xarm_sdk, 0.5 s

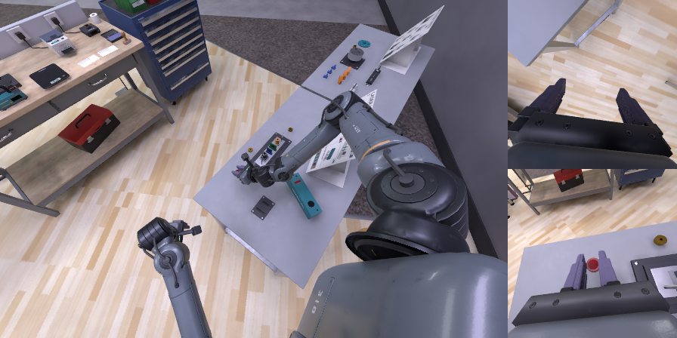R 485 -382 74, 75 -8 -65, -10 -99 0, 25. L 464 -9 147, -1 -5 -100, -56 83 -3, 94. Base. Camera 194 -55 896, 24 -40 -88, -86 -52 0
right.set_servo_cartesian([484.5, -382.2, 74.1, 179.7, -49.1, -5.7])
right.set_gripper_position(226)
left.set_servo_cartesian([464.4, -8.5, 147.2, -178.1, -1.9, -146.1])
left.set_gripper_position(850)
base.move(0.0, 0.0, 0.0)

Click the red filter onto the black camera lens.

right.set_servo_cartesian([449.2, -475.2, 145.5, 180.1, -48.7, 3.1])
right.set_gripper_position(0)
left.set_servo_cartesian([464.0, -8.8, 146.9, -178.1, -1.9, -146.1])
base.move(0.0, 0.2, 0.0)
